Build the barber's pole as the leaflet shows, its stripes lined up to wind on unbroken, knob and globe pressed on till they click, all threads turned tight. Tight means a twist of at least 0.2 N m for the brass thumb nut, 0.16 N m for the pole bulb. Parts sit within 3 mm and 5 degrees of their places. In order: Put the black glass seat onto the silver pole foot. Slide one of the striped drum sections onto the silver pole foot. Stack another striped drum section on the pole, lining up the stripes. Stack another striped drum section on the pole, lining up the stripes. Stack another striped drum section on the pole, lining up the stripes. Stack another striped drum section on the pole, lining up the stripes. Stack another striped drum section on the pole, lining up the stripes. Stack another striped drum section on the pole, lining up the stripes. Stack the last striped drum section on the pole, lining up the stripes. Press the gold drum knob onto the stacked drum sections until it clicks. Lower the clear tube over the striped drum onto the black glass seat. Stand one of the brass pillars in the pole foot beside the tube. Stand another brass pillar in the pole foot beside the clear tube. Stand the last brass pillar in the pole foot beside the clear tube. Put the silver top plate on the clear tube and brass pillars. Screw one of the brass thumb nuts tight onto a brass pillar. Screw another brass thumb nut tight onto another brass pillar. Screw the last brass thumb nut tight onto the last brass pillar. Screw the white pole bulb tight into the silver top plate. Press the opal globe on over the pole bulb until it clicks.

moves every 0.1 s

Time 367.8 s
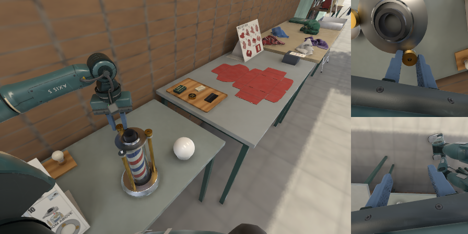C541 R601565270500600500454500411064e605482201 L453603353500600500401500483025e394557308 E522541

hold
L501501500500503500500
L501501500500522500500
L501501500500545499500
L501502500500557499500
L500501500500560499500
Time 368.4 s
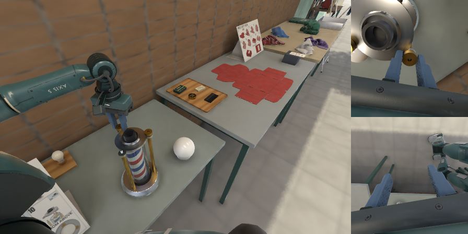C541 R601565270500600500454500411064e604482201 L453603353500600500406500535025e394557308 E522541

L500501500500560500500
L500501500500560500500e498494500
L500501500500560500500
L500501500500560499500
L500502500500559499500
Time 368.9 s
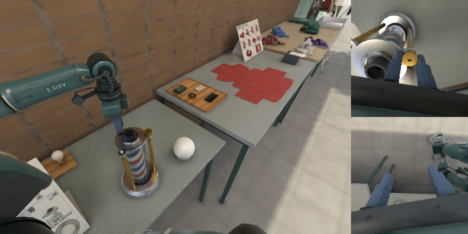C541 R601565270500600500454500411064e604482201 L453603353500600500488500599025e393555308 E522541

L500502500500559500500
L500502501500560500500
L500502501500560500500
L500502501500559500500
L500502501500559500500
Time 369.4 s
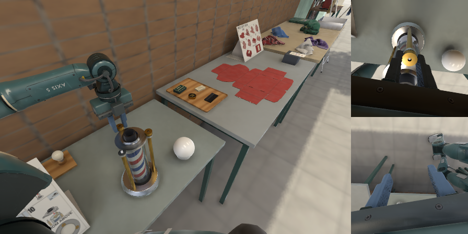C541 R601565270500600500454500411064e604482201 L453603353500600500582500558025e393555308 E522541

L500501501500559500500
L500501501500559500500
L500500500500498500500
hold
hold
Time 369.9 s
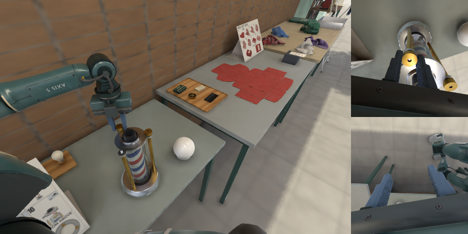C541 R601565270500600500454500411064e604482200 L453603352500600500598500520025e393555308 E522541

hold
hold
L500500500500508500493
L500500500500516500500
L500500500500520500500
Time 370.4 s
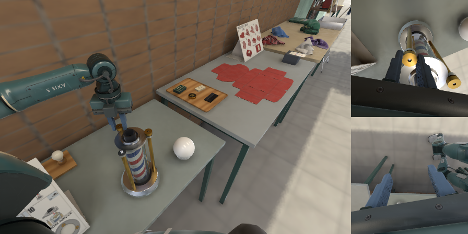C541 R601565270500600500454500411064e604482201 L453603352500600500600500506024e393555308 E522541

L500500500500519500504
L500500500500513500500
L500500500500506500500
hold
hold
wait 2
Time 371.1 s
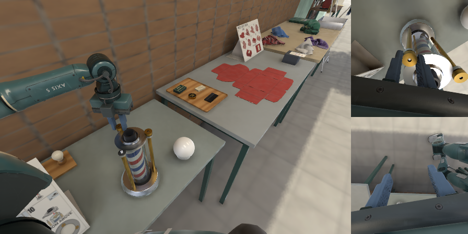C541 R601565270500600500454500411064e604482201 L453603352500600500600500492024e393555308 E522541

L500500500500501500510
L500500500500501500507
hold
hold
L500490500
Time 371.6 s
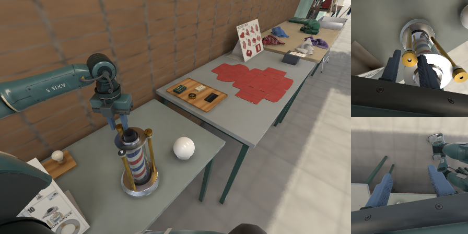C541 R601565270500600500454500411064e604482201 L453603352500600500600500491031e393555308 E522541

L500473501
L500470501
L501483500
hold
hold
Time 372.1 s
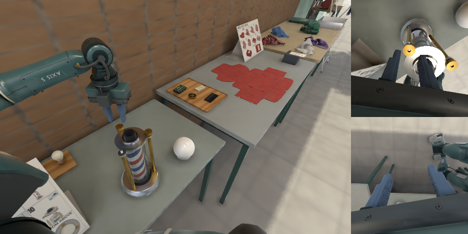C541 R601565270500600500454500411064e604482200 L453594352500600500600500491031e394553309 E522541

hold
L490501498500488500512
L479501496500474500500
L467500494500461500500
L460500493500452500500
